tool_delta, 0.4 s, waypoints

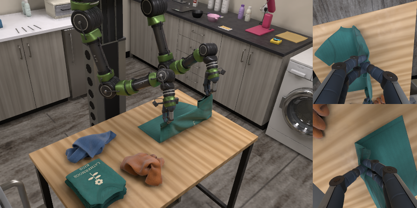R 104 911 1210, 0 100 0, -33 0 94, 0, tips 0 -6 145, 12 4 147, -12 5 148. L 328 826 1362, 0 100 -1, 41 -1 -91, 0, tips 0 -2 143, 12 -5 147, -12 3 144. Base. Camera 1851, 3 56 83, 100 -5 0

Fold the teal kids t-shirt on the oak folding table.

R497461501501500501501t500532478i500473484m500472484 L511533523499501500500t500475481i500526484m500517489 B500500500
